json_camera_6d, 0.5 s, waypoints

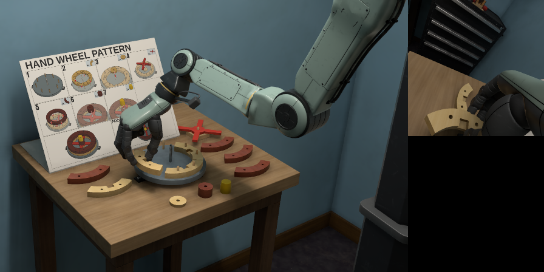R -163 51 1590, -6 89 44, -95 8 -30, 21, tips 20 35 149, 32 75 150, 8 76 150, -14 51 68. Base. Camera 854, 6 -89 -45
{"arm": {"position": [-0.163, 0.051, 1.590], "rotation": [0.306, 0.441, -0.844, -0.950, 0.085, -0.300], "gripper": 0.021, "thumb": [0.020, 0.035, 0.149], "index": [0.032, 0.075, 0.150], "middle": [0.008, 0.076, 0.150], "ring": [-0.014, 0.051, 0.068]}, "base": [0.000, 0.000, 0.000]}

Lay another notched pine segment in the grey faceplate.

{"arm": {"position": [-0.154, 0.036, 1.623], "rotation": [-0.059, 0.447, -0.893, -0.996, -0.086, 0.023], "gripper": 0.006, "thumb": [0.024, 0.066, 0.137], "index": [0.029, 0.059, 0.145], "middle": [0.007, 0.061, 0.144], "ring": [-0.014, 0.052, 0.067]}, "base": [0.000, 0.000, 0.000]}
